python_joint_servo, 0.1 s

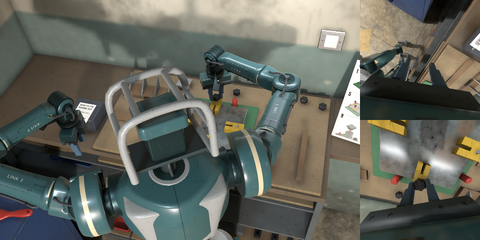R joints 86 42 -91 78 -92 86 -143, 546 -259 114, 0 0 -100, 1 100 0, 29. L joints 130 63 -123 123 -74 84 129, 366 265 221, 0 0 -100, 96 -27 0, 48. Torso joints 489. Base. Camera -535 24 1280, 65 -8 -76, -22 -97 -9
right.servo_j([1.494, 0.732, -1.584, 1.365, -1.612, 1.493, -2.501])
right.gripper.move(0.029)
left.servo_j([2.264, 1.100, -2.140, 2.152, -1.284, 1.465, 2.243])
left.gripper.move(0.048)
torso.move(0.489)
base.move(0.000, 0.000, 0.000)

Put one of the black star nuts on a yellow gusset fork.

right.servo_j([1.484, 0.732, -1.587, 1.364, -1.618, 1.481, -2.501])
right.gripper.move(0.000)
